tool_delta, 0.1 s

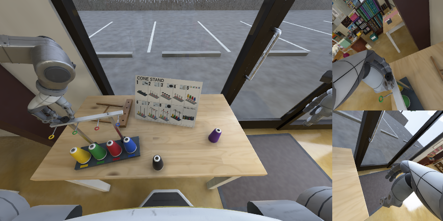R 493 296 240, 0 100 0, 76 0 65, 60, tips 12 12 134, 26 89 136, 7 89 135, -11 43 71. L -404 345 273, 0 100 1, 96 -1 27, 30, tips 15 -27 134, 25 -74 136, 6 -74 136, -11 -44 70. Base. Camera 637, 0 74 67, 100 0 0

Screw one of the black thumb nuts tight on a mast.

R500500500500500500501t500501500i500500500m500500500r500500500 L499499500501499448500t500500500i500501500m500500500r500500500 B500500500
